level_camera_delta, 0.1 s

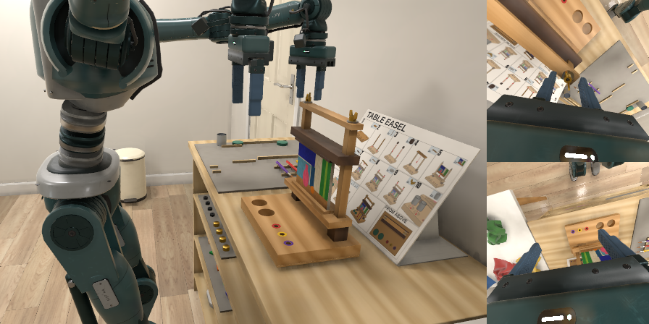R 9 130 713, 0 100 0, -26 0 96, 110. L 175 153 992, 1 100 -1, -71 2 70, 44. Base. Camera 483, 1 33 94, 100 -4 0

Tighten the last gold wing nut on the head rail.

R500500500 L500500500500447500500 B500500500
